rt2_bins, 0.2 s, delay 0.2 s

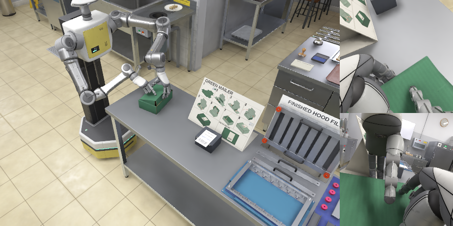R 634 -13 87, 48 22 -85, 86 -33 40, 75, tips 9 -12 133, 17 113 134, 7 47 80, -11 43 71. L 683 2 110, -34 -22 -92, -94 1 34, 104, tips 9 10 133, 25 -109 135, 7 -112 135, -11 -113 131. Base. Camera 1633 -1081 1245, -45 58 -68, 79 61 -1

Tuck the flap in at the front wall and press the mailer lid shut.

0 129 124 128 128 129 139 109 128 128 128 128 128 128 128 128 128 128 128 128 136 128 130 130 110 144 12 128 128 128 128 128 128 128 128 128 128 128 128 128 128 128
